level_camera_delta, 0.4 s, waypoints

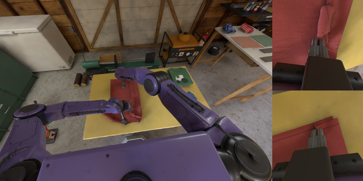R -64 660 541, 20 86 46, 97 -23 0, 2. L -44 657 247, 38 89 24, 92 -40 3, 4. Base. Head -8 58. Camera 687, 0 85 53, 100 0 0

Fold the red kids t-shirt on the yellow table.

R500500500500500500520 L500500500500500500518
